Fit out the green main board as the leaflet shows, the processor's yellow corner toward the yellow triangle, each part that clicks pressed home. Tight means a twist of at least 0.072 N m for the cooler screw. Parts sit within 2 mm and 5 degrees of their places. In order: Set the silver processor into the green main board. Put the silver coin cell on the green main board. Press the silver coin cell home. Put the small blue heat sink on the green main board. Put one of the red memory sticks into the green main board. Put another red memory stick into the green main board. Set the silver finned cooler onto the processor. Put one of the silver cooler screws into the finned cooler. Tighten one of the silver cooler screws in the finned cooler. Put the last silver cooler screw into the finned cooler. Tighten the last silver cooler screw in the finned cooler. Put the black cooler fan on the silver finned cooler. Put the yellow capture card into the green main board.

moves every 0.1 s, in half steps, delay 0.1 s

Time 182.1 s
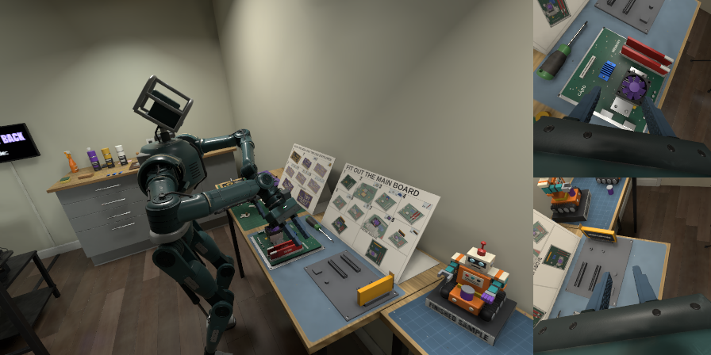C521 R515620407548575454430500429034e427574391 L489635484537581454422500437067e462570579

L494474604502464501500e487474575
L493474608501464502500e482468574
L491476609499466502500
L491480609501468502500
L492478610502468501500e466482578
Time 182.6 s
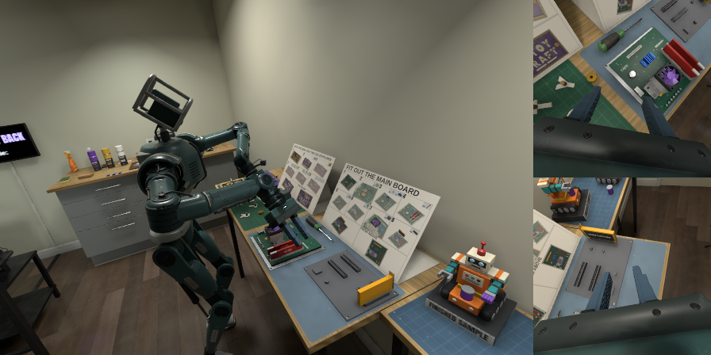C521 R515620407547575454430500429034e427573391 L487628513549581468446499416067e457563600

L490480611502470501500e459482580
L489482613501470502500e453486580
R500500500 L489484613501470502500e448490577
L492484612501470502500e440488573
L494486612501470502500e434492573
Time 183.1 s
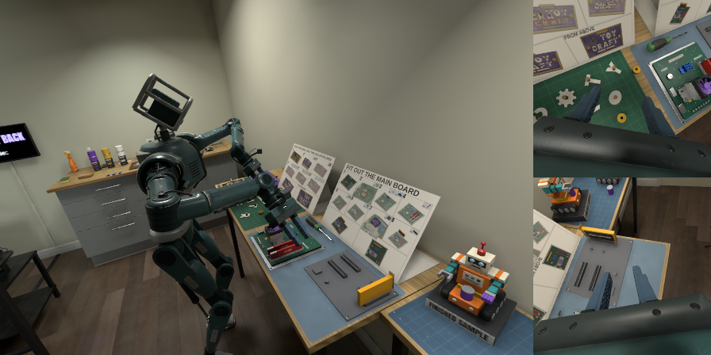C521 R515620407548575454430500429034e427573391 L485622543556581484472500404067e446559622

L498486613502468501500e434502567
L505486616502466501500e434504559
L508490614501464502500e433504554
L504492613499464502500e431506547
L497494609502464501500
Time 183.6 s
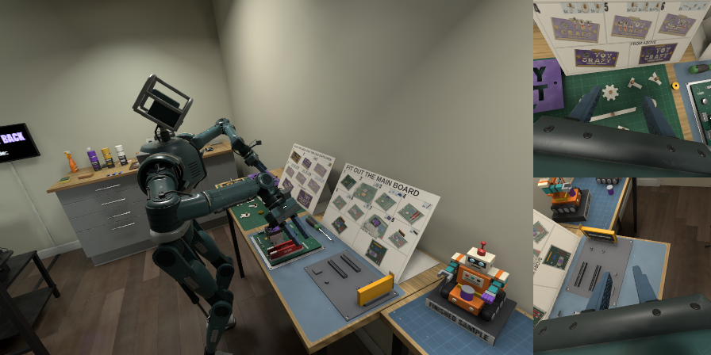C521 R515620407548575454430500429034e427573391 L486618577557582503507499400067e423560642

L491496599502462501500
L485500585502462501500
L481504569500462500500
L477510552500464500500
L474512532502466501500e503496497
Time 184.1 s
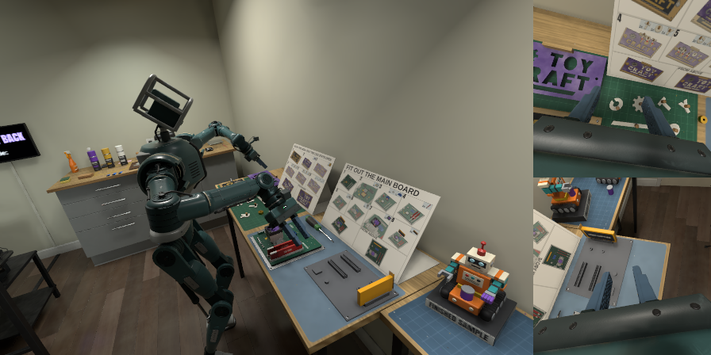C521 R515620407548575454430500429034e427573391 L481619599553582523541499409067e412564648

L479510515502474501500
L491504504500488500500
hold
hold
hold
hold
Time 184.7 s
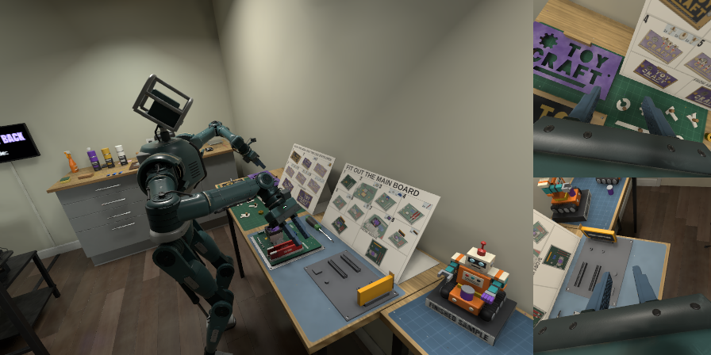C521 R515620407548575454430500429034e427573391 L479620601549582529551500414067e413563648

B500498501
B500494502
B501491503
B501488504
B501485505
B501482506
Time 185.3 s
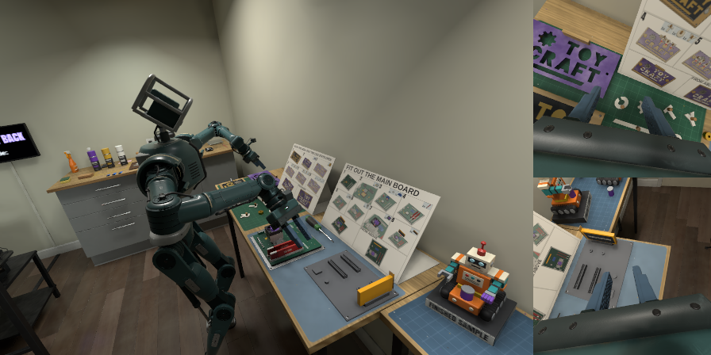C521 R517620405548575454431500428034e429573388 L479620598549582530552500415067e413563645

B502480507
B502477508
B502475508
B502473509
B503471510
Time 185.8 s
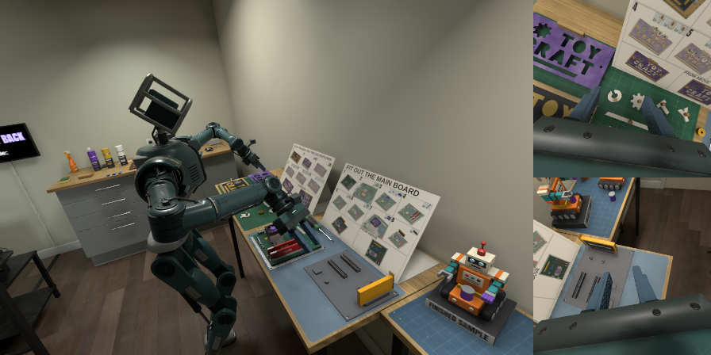C521 R522620397549575455433500426034e434573378 L479620589548582531554500416067e411563634

B503468511
B503467512
B503465512
B503464512
B503463512
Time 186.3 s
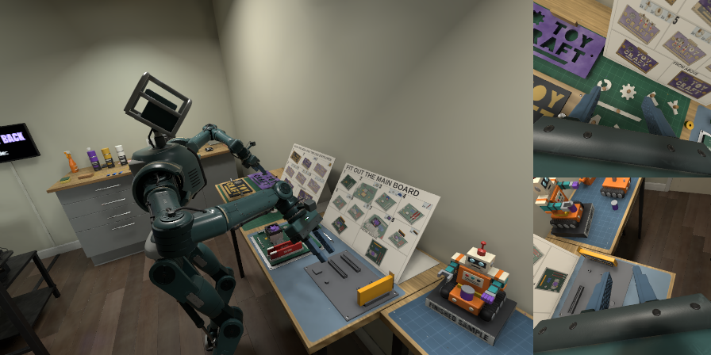C521 R530620386551575457436500423034e444573364 L479620576547582533558500418067e410563618

B503462513
B503461514
B503461514
B504461513
B504461513
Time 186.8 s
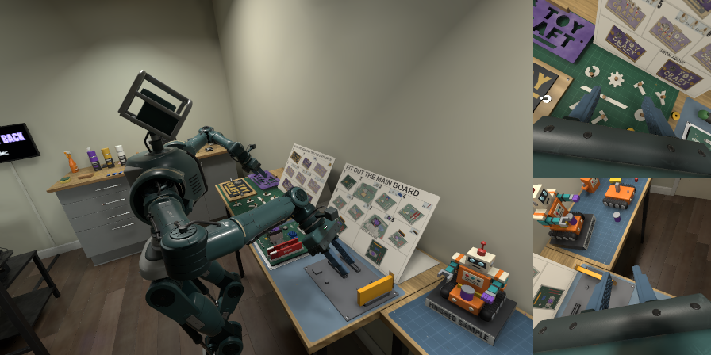C521 R542620372553575460440500420034e458573343 L480620559545582536562500422067e409563595

B503461513
B503462513
B503462513
B503463513
B503465512
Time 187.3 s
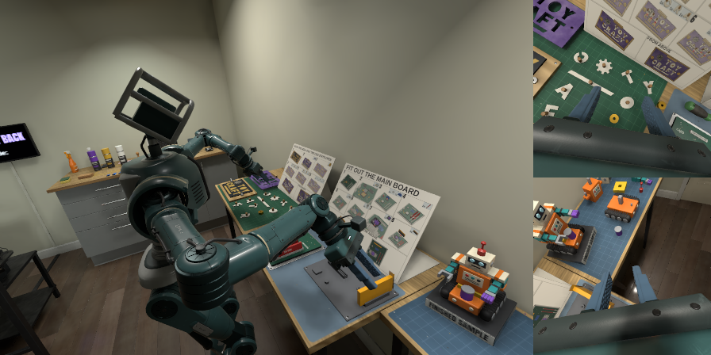C521 R553620360555575463444500417034e471573327 L482620543543582538566500425067e409563576

B503466512
B503467511
B503469510
B502472510
B502474509
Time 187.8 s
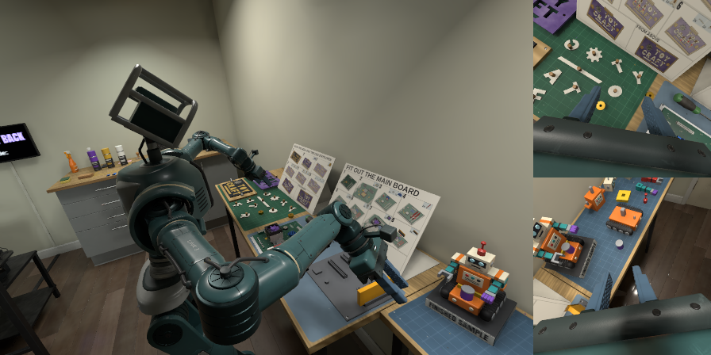C521 R563620350557575465447500415034e480573316 L485620531542582539569500427067e410563563

B502476508
B502478507
B501481507
B501484506
B501487505
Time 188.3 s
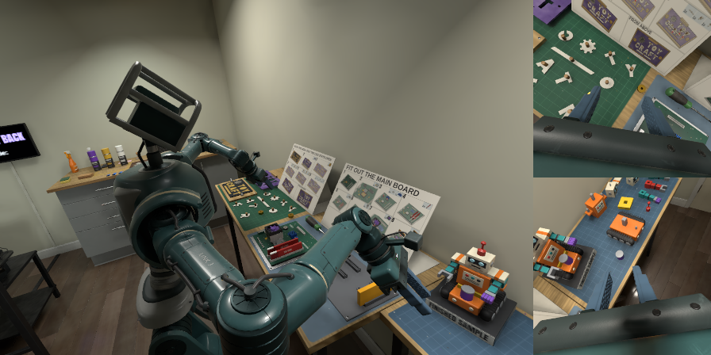C521 R570620344558575467450500413034e489573306 L487620522540582541571500430067e411563551

B501489504
B501492502
B500496501
hold
hold
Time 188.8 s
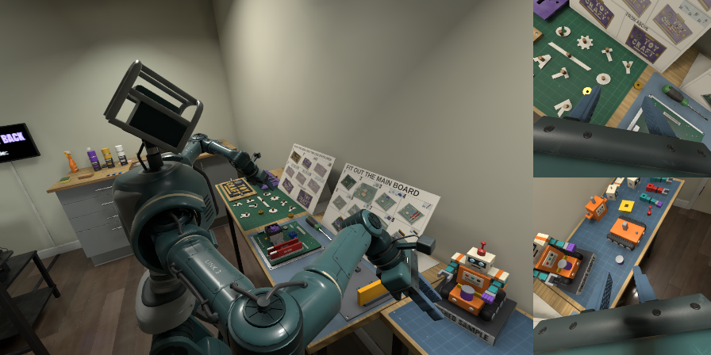C521 R573620341558575468451500413034e492573303 L488620518540582541572500431067e412563547

hold
hold
R494512528501486502500
R488522557501470502500
R486526575501464502500
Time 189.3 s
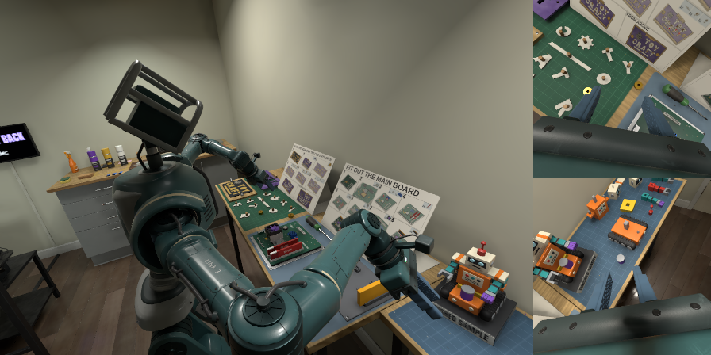C521 R573621343559575470455500411034e492574303 L487620518540582541572500431067e412563547

R484528581501464504500
R483528583503462505500
R483530583503462505500
R482528582501462504500
R483528578500462506500e523498521
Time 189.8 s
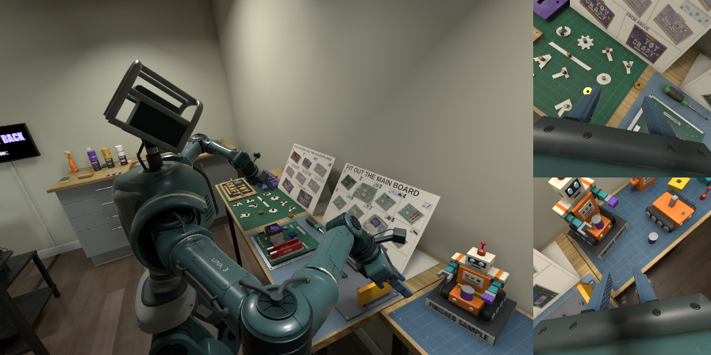C521 R568629367563578495492500400034e497576307 L487620518540582541572500431067e412563547

R484528572500462506500
R486526565501464504500
R486528552501464504500
R488528542499464504500
R493530527499476502500
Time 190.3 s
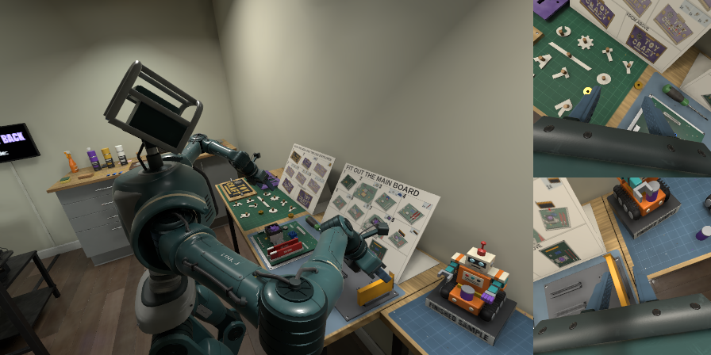C521 R565636384558580514523500403034e500576311 L487620518540582541572500431067e412563547

R496530515501488502500
R498520506
hold
hold
hold
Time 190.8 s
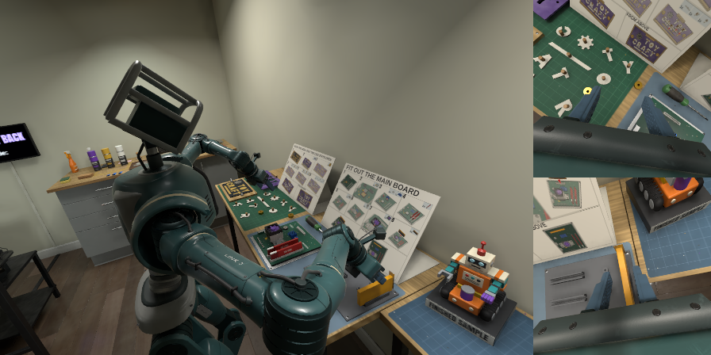C521 R564642388554581521535501406034e502578312 L487620518540582541572500431067e412563547

R502516501
R504530501501500498500
R502534501
R500528500
R500526500
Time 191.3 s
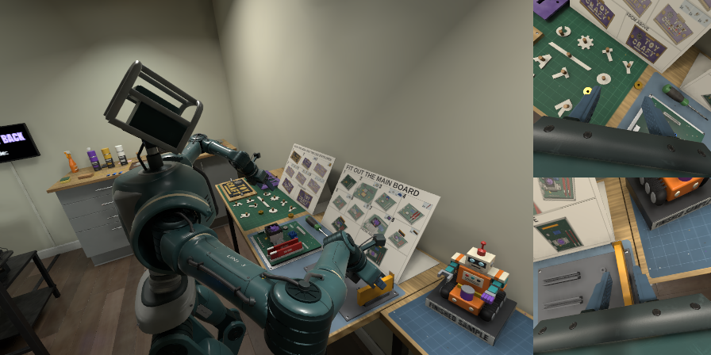C521 R565648388555581521535501406034e502581313 L487620518540582541572500431067e412563547

R500524500
R498516499
hold
R500500500
hold
R500500500500500500466
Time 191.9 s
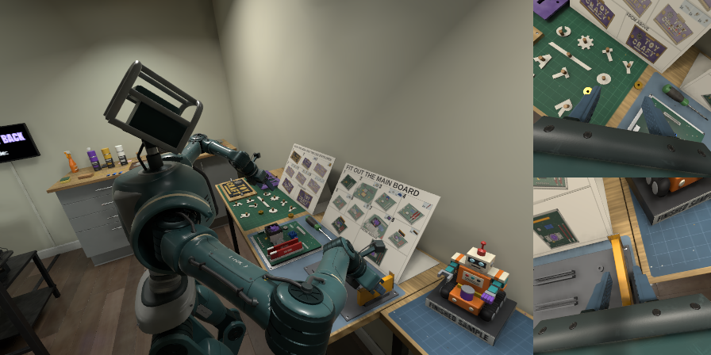C521 R564652388555581521535500406034e503582313 L487620518540582541572500431067e412563547

R500500500
hold
hold
hold
hold
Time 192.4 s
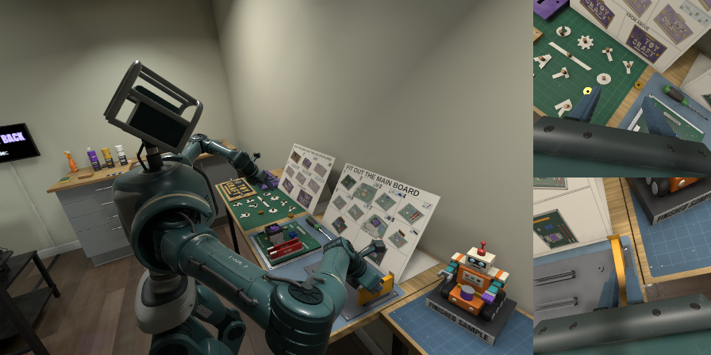C521 R565652388555581521535500406011e503582313 L487620518540582541572500431067e412563547

R500496500
R499480504500496500500
R497460510500490500500
R491460525500478500500e499476496
R485474533500468500500
R479482546500464500500
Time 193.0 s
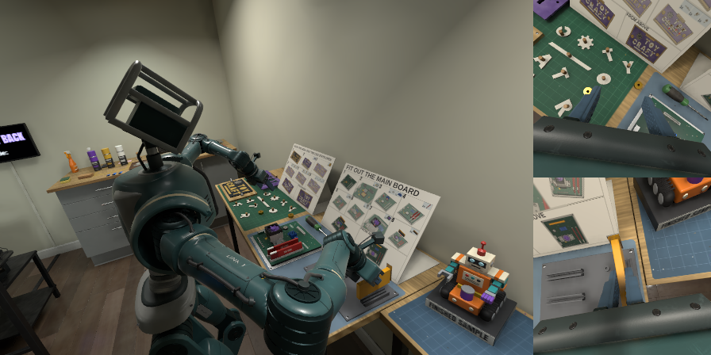C521 R563645391552581527546500411011e502578313 L487620518540582541572500431067e412563547

R474482557500462500500
R469482568500462500500
R464484577502464501500
R463486583502464501500
R459488588500464500500e531492544
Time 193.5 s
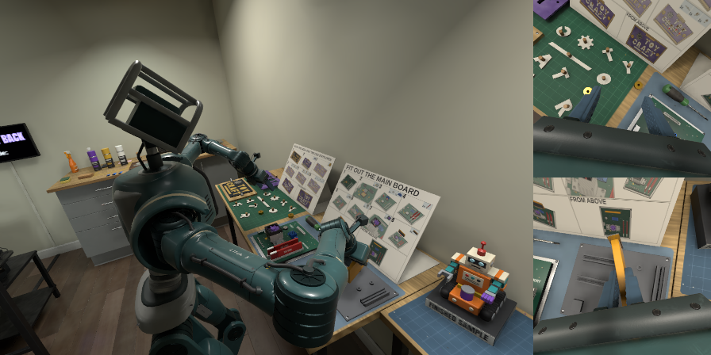C521 R556641407541581542571500430011e506578317 L487620518540582541572500431067e412563547

R456488594500464500500e535490555
R454490597500464500500e534494559
R454492597500462500500e533496567
R454494597500464500500
R454494597501464498500
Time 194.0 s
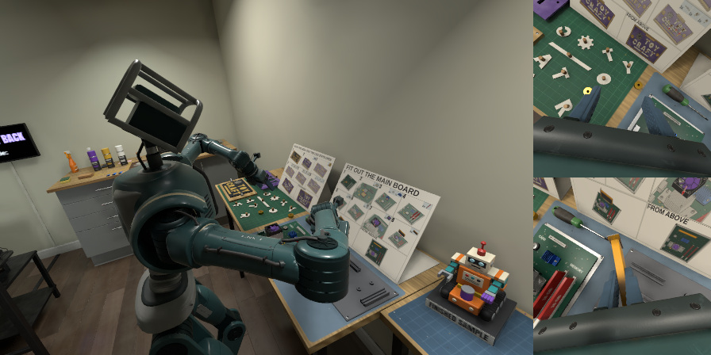C521 R543638436522581554592500462011e517576337 L487620518540582541572500431067e412563547

R454496597502464499500
R455500595502464501500
R456500592500464500500
R458502586500464500500e508508583
R460504578502464501500
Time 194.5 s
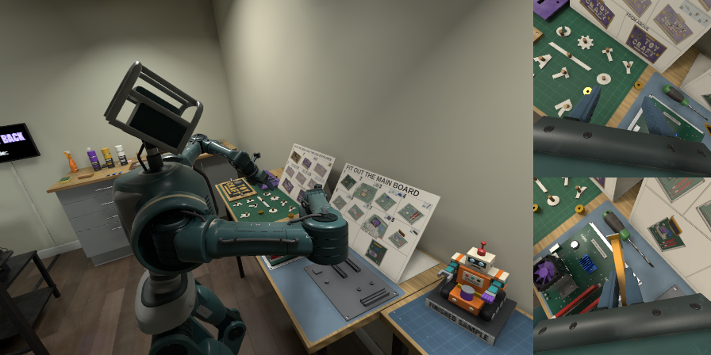C521 R532638460505581559600500492011e521578355 L487620518540582541572500431067e412563547

R464506571502464499500
R468510562501462498500
R473510553500464500500
R476514543500468500500
R484522529502480499500
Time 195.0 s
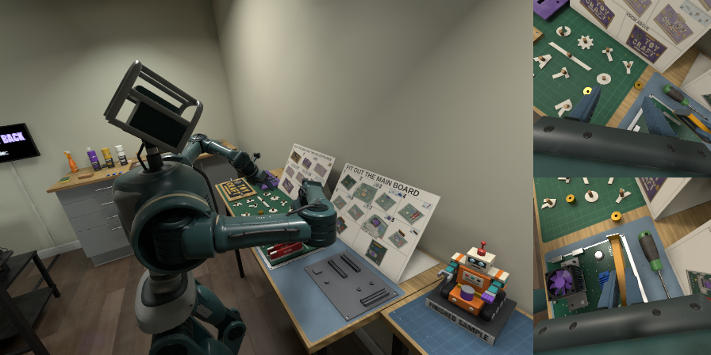C521 R522640480482581557596501529011e519586377 L487620518540582541572500431067e412563547

R493528517
R498520506500500500500
hold
hold
hold
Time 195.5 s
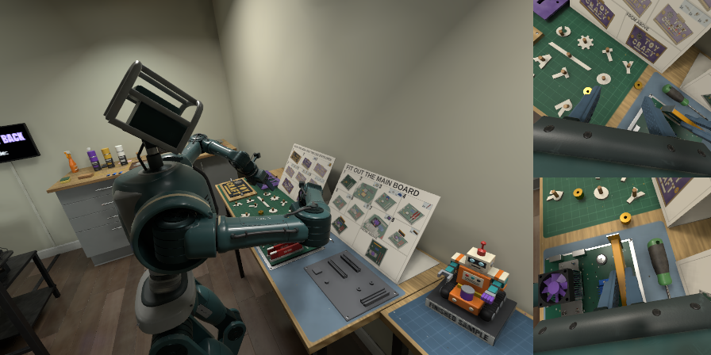C521 R520645483479580556594500535011e518588380 L487620518540582541572500431067e412563547

R501506502491500495500
R501514504483500493500
R501514504
R502512501496500499500
R500508500
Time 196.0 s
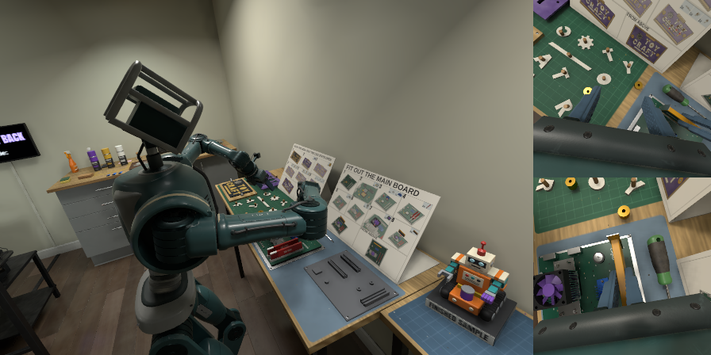C521 R521647484482585549594500535011e517587384 L487620518540582541572500431067e412563547

hold
R498502506
R498500506
R499500502506500502500
R501500498512500503500
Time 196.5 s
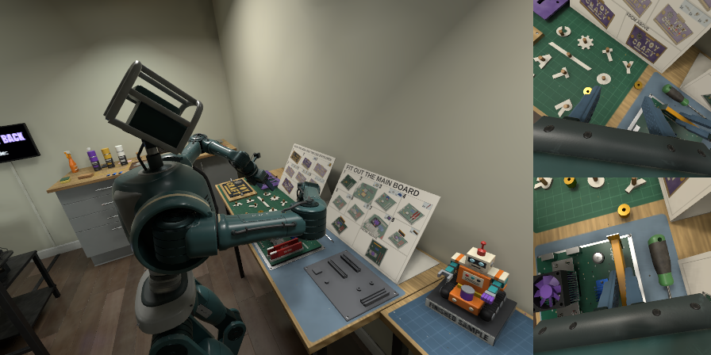C521 R520648484481585549594500535011e517587385 L487620518540582541572500431067e412563547

R501502498512500503500
R501504498510500503500
hold
R500502500504500501500
hold
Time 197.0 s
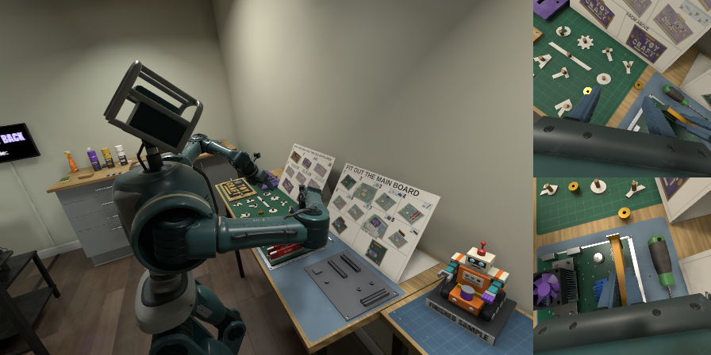C521 R521649484480581555594500535011e518591381 L487620518540582541572500431067e412563547

hold
R500506500
R500514500
R500520500
R500524500
hold
